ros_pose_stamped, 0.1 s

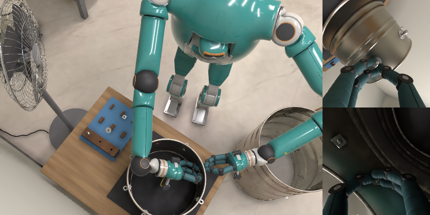R 601 100 130, -22 89 -40, -50 -46 -74, 2, tips 0 -12 131, 12 -1 127, -12 15 131. L 575 118 139, 50 -86 -1, 60 34 72, 0, tips 0 8 145, 12 -9 147, -12 1 143. Base. Camera 821 -29 1253, -35 -7 -93, -30 95 4
right_pose: {position: {x: 0.6015, y: 0.1001, z: 0.1302}, orientation: {x: -0.821, y: 0.164, z: 0.232, w: 0.495}}
right_gripper: {position: 0.0015}
right_thumb: {thumb_x: 0.0000, thumb_y: -0.0115, thumb_z: 0.1305}
right_index: {index_x: 0.0115, index_y: -0.0006, index_z: 0.1270}
right_middle: {middle_x: -0.0115, middle_y: 0.0148, middle_z: 0.1311}
left_pose: {position: {x: 0.5752, y: 0.1182, z: 0.1393}, orientation: {x: 0.568, y: 0.428, z: -0.084, w: 0.699}}
left_gripper: {position: 0.0000}
left_thumb: {thumb_x: 0.0000, thumb_y: 0.0083, thumb_z: 0.1448}
left_index: {index_x: 0.0115, index_y: -0.0092, index_z: 0.1468}
left_middle: {middle_x: -0.0115, middle_y: 0.0008, middle_z: 0.1430}
base: {forward: 0.0000, left: 0.0000, turn_left: 0.000}

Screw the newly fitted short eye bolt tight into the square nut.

right_pose: {position: {x: 0.6012, y: 0.1008, z: 0.1300}, orientation: {x: -0.821, y: 0.163, z: 0.232, w: 0.495}}
right_gripper: {position: 0.0000}
right_thumb: {thumb_x: 0.0000, thumb_y: -0.0018, thumb_z: 0.1238}
right_index: {index_x: 0.0115, index_y: -0.0007, index_z: 0.1263}
right_middle: {middle_x: -0.0115, middle_y: 0.0020, middle_z: 0.1244}
left_pose: {position: {x: 0.5746, y: 0.1179, z: 0.1382}, orientation: {x: 0.568, y: 0.428, z: -0.083, w: 0.698}}
left_gripper: {position: 0.0083}
left_thumb: {thumb_x: 0.0000, thumb_y: 0.0163, thumb_z: 0.1448}
left_index: {index_x: 0.0115, index_y: -0.0172, index_z: 0.1468}
left_middle: {middle_x: -0.0115, middle_y: -0.0102, middle_z: 0.1440}
base: {forward: 0.0000, left: -0.0001, turn_left: -0.001}
